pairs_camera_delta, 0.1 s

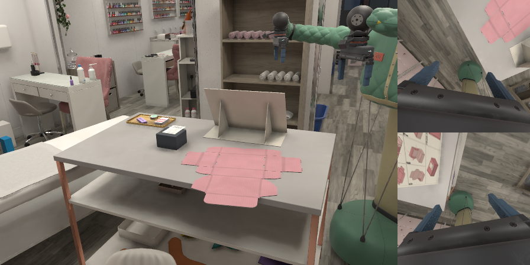R 457 -416 1842, 5 95 32, -7 -32 95, 110. L 564 -195 1188, 5 93 36, -35 -32 88, 110. Base. Camera 671, -4 -93 -36

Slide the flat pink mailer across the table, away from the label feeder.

R: position x=+0 y=+0 z=-1 | L: position x=+0 y=+1 z=-1 rotation rx=+0.0 ry=+0.0 rz=+0.1 | base forward=-1 left=-7 turn_left=+0.8
